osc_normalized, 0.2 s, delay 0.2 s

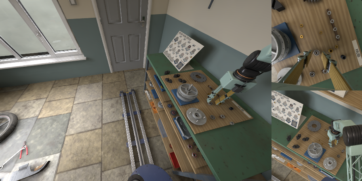R 738 229 62, 0 0 -100, 59 -81 0, 47. Camera 25 272 647, 38 52 -77, 81 -59 0

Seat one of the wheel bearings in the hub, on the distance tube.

[0.000, 0.000, -0.064, 0.000, 0.000, 0.000, 0.47]
